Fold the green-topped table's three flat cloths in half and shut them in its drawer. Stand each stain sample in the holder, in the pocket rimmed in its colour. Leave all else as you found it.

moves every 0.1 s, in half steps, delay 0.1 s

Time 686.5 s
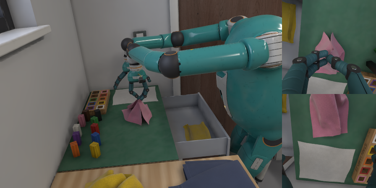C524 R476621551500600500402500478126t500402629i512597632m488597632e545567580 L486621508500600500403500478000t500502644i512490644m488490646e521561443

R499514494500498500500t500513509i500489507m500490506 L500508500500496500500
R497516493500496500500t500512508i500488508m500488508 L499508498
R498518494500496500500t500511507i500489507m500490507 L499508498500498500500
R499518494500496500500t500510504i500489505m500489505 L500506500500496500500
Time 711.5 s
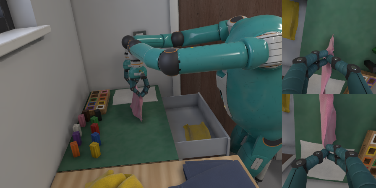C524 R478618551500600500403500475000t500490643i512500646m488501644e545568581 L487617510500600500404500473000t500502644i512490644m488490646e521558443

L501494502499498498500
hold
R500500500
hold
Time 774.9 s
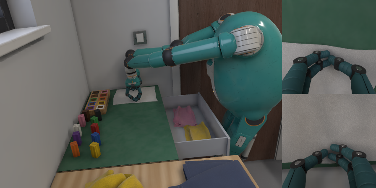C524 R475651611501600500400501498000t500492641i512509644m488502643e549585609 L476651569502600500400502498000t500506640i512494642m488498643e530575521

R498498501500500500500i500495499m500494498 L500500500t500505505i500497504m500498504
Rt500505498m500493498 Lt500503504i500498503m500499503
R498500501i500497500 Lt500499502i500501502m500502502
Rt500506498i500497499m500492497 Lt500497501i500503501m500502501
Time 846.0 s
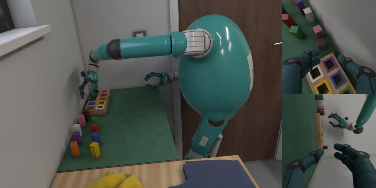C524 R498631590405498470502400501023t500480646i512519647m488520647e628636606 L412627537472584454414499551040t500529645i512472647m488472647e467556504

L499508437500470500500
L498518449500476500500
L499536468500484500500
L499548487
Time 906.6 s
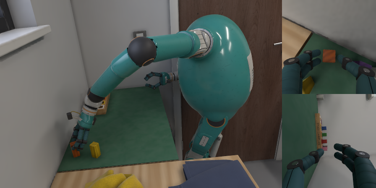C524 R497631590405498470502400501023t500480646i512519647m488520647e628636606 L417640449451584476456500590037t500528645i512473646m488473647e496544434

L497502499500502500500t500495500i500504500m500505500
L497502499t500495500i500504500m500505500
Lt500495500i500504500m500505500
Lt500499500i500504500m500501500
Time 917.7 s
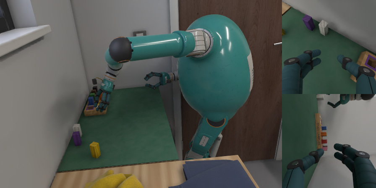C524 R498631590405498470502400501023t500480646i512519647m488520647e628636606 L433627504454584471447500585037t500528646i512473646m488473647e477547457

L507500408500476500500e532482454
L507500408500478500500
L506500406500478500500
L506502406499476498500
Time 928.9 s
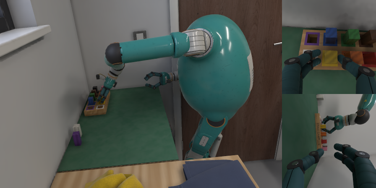C524 R497631590405498470502400501023t500480646i512519647m488520647e628636606 L428638554446584500499499600038t500528646i512473647m488474647e468557487

L500484500
L500470500
L501462497
L499460487
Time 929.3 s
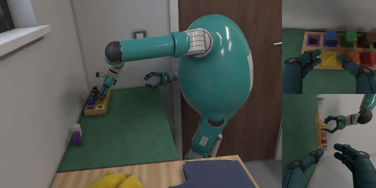C524 R497631590405498470502400501023t500480646i512519647m488520647e628636606 L428634554446584500499499600038t500528646i512473647m488474647e468555487

L495466474
L490478450
L486490426500498500500
L485498413
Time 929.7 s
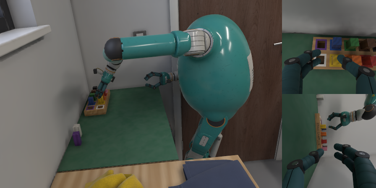C524 R497631590405498470502400501023t500480646i512519647m488520647e628636606 L427628547445584500498499600038t500528646i512473647m488474647e469551480

L486500410500498500500e522484430
L485502413e525482435
L484500411498498501500
L486500410
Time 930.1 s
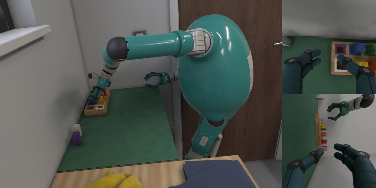C524 R497631590405498470502400501023t500480646i512519647m488520647e628636606 L424627530445584499497499600038t500528646i512473647m488474647e474547465

L484500411500496500500
L484502411
L484500411
L485500413499498498500
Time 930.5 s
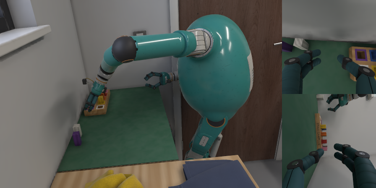C524 R497631590405498470502400501023t500480646i512519647m488520647e628636606 L420628508445584498495500600038t500528646i512473647m488474647e481545451

L485500413
L484500411500498500500
L484500411500498500500
L484500411e534486468
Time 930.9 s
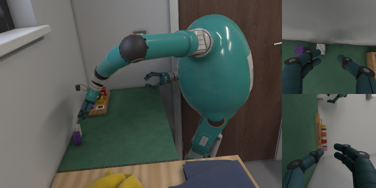C524 R497631590405498470502400501023t500480646i512519647m488520647e628636606 L418627492446584497494500600038t500528646i512473647m488474647e489543441

L486500415500498500500e530486474
L486506421e526492478
L489518433498498501500e514498487
L493532457
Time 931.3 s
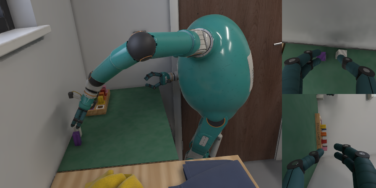C524 R498631590405498470502400501023t500480646i512519647m488520647e628636606 L414629472446584496493500600038t500528646i512473647m488474647e496540435

L497544482
L500546496
L500540500
L501528502
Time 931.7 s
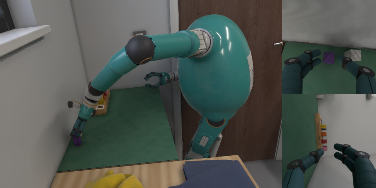C524 R497631590405498470502400501023t500480646i512519647m488520647e628636605 L414637468446584495492501600038t500528646i512473647m488474647e495543436

L500518500
hold
hold
hold
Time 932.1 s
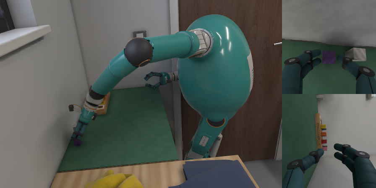C524 R497631590405498470502400501023t500480646i512519647m488520647e628636605 L414641468446584495492501600038t500528646i512473647m488474647e493545436

L500500500502498499500t500494500i500505500m500506500
hold
Lt500494500i500505500m500506500
Lt500494500i500505500m500506500
Lt500494500i500505500m500503500
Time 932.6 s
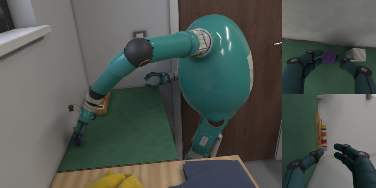C524 R497631590405498470502400501023t500480646i512519647m488520647e628636605 L414641468446584495491500600027t500523646i512478647m488479647e493545436

Lt500498499i500501499m500502499
Lt500494497i500504498m500506498
L498500501t500489496i500508497m500510497
Lt500486495i500511497m500512496
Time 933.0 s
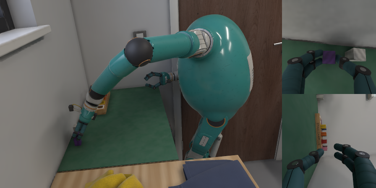C524 R497631590405498470502400501023t500480646i512519647m488520647e628636605 L414641468446584495491500600025t500521646i512479647m488480647e493545436

hold
Li500510497
hold
L500498500
L502492499
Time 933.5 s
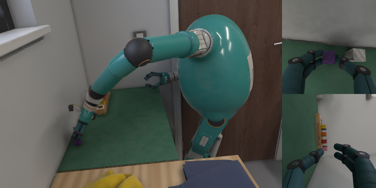C524 R497631590405498470502400501023t500480646i512519647m488520647e628636605 L413641468446584495491500600023t500520646i512480646m488480647e493545437

L502482499
L500472500
L500460500
L500448500
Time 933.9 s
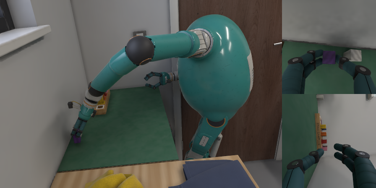C524 R497631590405498470502400501023t500480646i512519647m488520647e628636605 L414636468446584495491500600023t500520646i512480646m488480647e494544436

L501438502
L500438515
L501446532
L501466558
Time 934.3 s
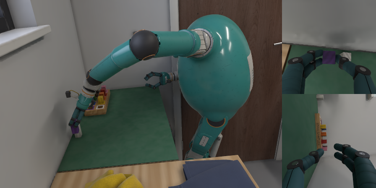C524 R497631590405498470502400501023t500480646i512519647m488520647e628636606 L414625469446584495491500600023t500520646i512480646m488480647e498539433

L501488580
L500498591500502500500e457506538
L500500591e457504542
L500498591500502500500
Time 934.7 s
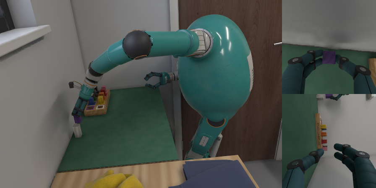C524 R497631590405498470502400501023t500480646i512519647m488520647e628636605 L414621484446584496492500600023t500520646i512480646m488480647e493539438

L500498593500502500500
L502502592500502500500
L500500591500502500500
L500498591500502500500
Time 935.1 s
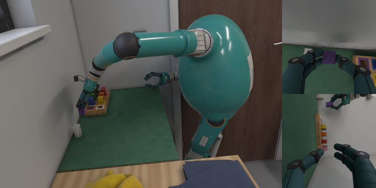C524 R497631590405498470502400501023t500480646i512519647m488520647e628636606 L414621504446584496493500600023t500520646i512480646m488480647e483542449

L501498591500502500500e464506563
L501498591500502500500e467504566
L499498590500502500500e470508567
L502502586500502500500e473512566
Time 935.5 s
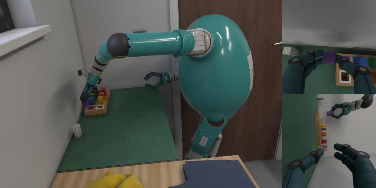C524 R497631590405498470502400501023t500480646i512519647m488520647e628636606 L414620526446584497495500600023t500520646i512480646m488480647e475544462

L502508577e476512562
L500520556501502502500e485516547
L500534530
L498538512
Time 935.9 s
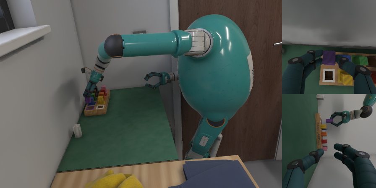C524 R498631590405498470502400501023t500480646i512519647m488520647e628636605 L414622540446584498496500600023t500520646i512480646m488480647e470547475

L501540502
L500530500
L500518500
hold
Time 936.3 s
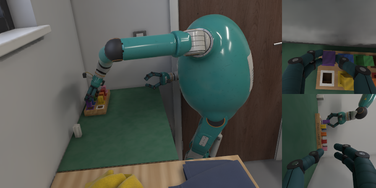C524 R497631590405498470502400501023t500480646i512519647m488520647e628636606 L413630541445584498496500600023t500520646i512480646m488480647e469551478

hold
hold
L500502500
L502504499499504498500
L502508499
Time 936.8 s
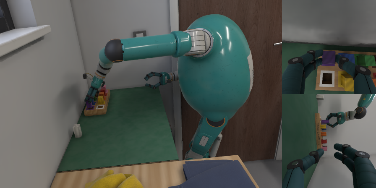C524 R497631590405498470502400501023t500480646i512519647m488520647e628636606 L414631541446584498497500600023t500520646i512480646m488480647e469552478

L502508499
L500508500
L500508500
L500510500
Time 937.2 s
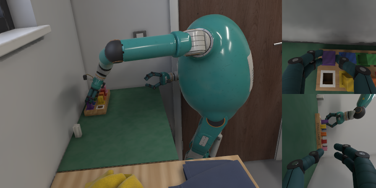C524 R497631590405498470502400501023t500480646i512519647m488520647e628636606 L414633541446584499498500600023t500520646i512480646m488480647e469553478

L500512500
L500512500
L500512500
L500510500
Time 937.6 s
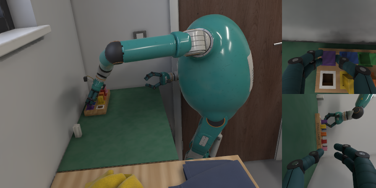C524 R497631590405498470502400501023t500480646i512519647m488520647e628636606 L414636541446584499498500600023t500520646i512480646m488480647e469554478

L500510500
L500512500
L500512500
L500512500
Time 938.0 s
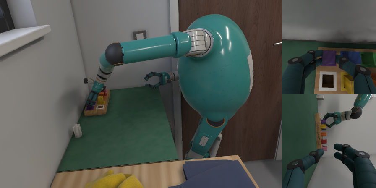C524 R497631590405498470502400501023t500480646i512519647m488520647e628636606 L414638541446584499498500600023t500520646i512480646m488480647e469555479

L500514500
L500500500
hold
hold
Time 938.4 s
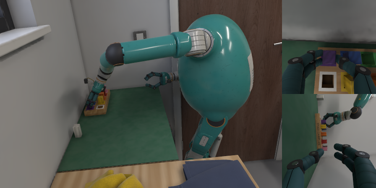C524 R498631590405498470502400501023t500480646i512519647m488520647e628636606 L414638541446584499498500600023t500520645i512480646m488480647e469556479

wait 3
Lt500490496i500507498m500508497
Lt500497499i500502499m500503499
Lt500501500i500499500m500499500
Lt500502500i500498500m500498500
Lt500503500i500497500m500497500
Lt500504500i500496500m500496500
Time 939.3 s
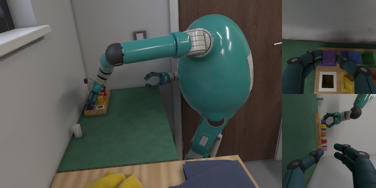C524 R497631590405498470502400501023t500480646i512519647m488520647e628636606 L414638541446584499498500600026t500522646i512478646m488479647e469556479

Lt500505500i500495500m500495500
Li500497500
hold
hold
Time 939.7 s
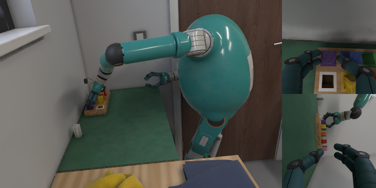C524 R497631590405498470502400501023t500480646i512519647m488520647e628636606 L414638541446584499498500600036t500527646i512474646m488474647e469556479

Lt500501500
L501500497
Lt500501500
hold
L499500498
hold
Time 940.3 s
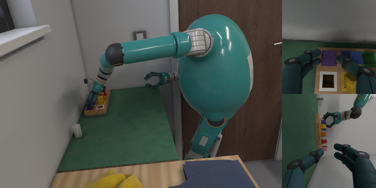C524 R497631590405498470502400501023t500480646i512519647m488520647e628636606 L414638541446584499498500600038t500528646i512474646m488473647e469556478

hold
hold
L500494500
L500484500
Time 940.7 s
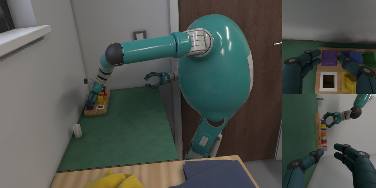C524 R497631590405498470502400501023t500480646i512519647m488520647e628636606 L414638541446584499498500600038t500528646i512474646m488473647e469556478

L500470500
L501464497
L499462487
R500500500 L498466475
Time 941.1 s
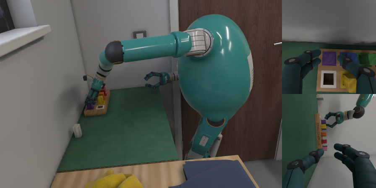C524 R497631590405498470502400501023t500480646i512519647m488520647e628636606 L414633540446584499498500600038t500528646i512474646m488473647e470553477

L496476450
L496490428
L495500415
L494500414500502500500
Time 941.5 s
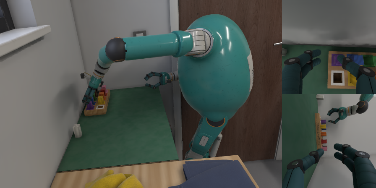C524 R497631590405498470502400501023t500480646i512519647m488520647e628636606 L413627530446584499498500600038t500528646i512474646m488473647e472549468

L493500412e532482437
L492500414e532482443
L494502414e535486444
L494502414500500500500e535488448
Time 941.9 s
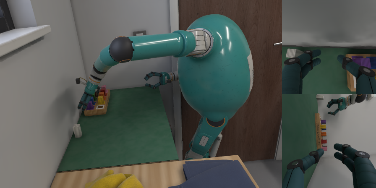C524 R497631590405498470502400501023t500480646i512519647m488520647e628636606 L412627512446584499499500600038t500528646i512474646m488473647e479546455

L493502412
L494502414
L494508424
L495518437500502500500
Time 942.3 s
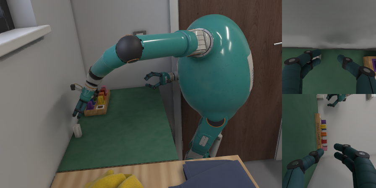C524 R497631590405498470502400501023t500480646i512519647m488520647e628636606 L411628493446584500499500600038t500528646i512474646m488473647e487544444

L496534460
L499546483
L499546498
L500538500
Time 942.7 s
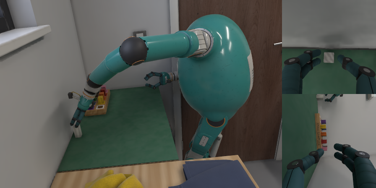C524 R498631590405498470502400501023t500480646i512519647m488520647e628636606 L410634484446584500500500600038t500528646i512474646m488473647e489546441

L501526502
L500518500
hold
hold
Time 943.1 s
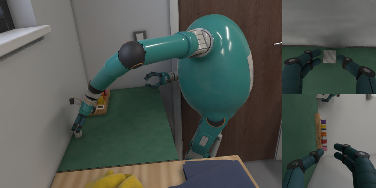C524 R497631590405498470502400501023t500480646i512519647m488520647e628636606 L410641484446584500500500600038t500528646i512474646m488473647e487549442

hold
L500500500
Lt500496500i500504500m500504500
L498498501501498502500t500495500i500505500m500505500
Lt500495500m500505500
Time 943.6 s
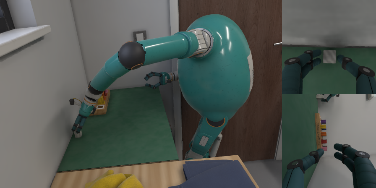C524 R497631590405498470502400501023t500480646i512519647m488520647e628636606 L410641484446584500500500600034t500526646i512475646m488475647e487549442

L498498501t500495500i500505500m500505500
Lt500495500i500505500m500505500
Lt500498500m500505500
Lt500497499i500502499m500502499
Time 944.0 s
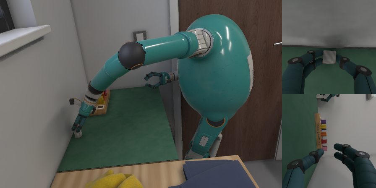C524 R497631590405498470502400501023t500480646i512519647m488520647e628636606 L410640484445584500499500600025t500522646i512480647m488480647e487549442

Lt500492497i500505498m500505498
Lt500487495i500508497m500508497
Lt500486495i500509497m500510497
Li500510497
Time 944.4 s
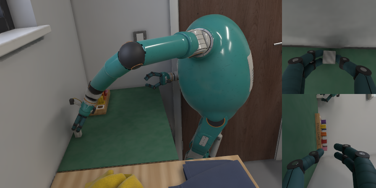C524 R497631590405498470502400501023t500480646i512519647m488520647e628636606 L410640484445584500499500600023t500521645i512480646m488480647e487549442

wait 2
L500492500
L500484500
L500470500
L501460502e507474497
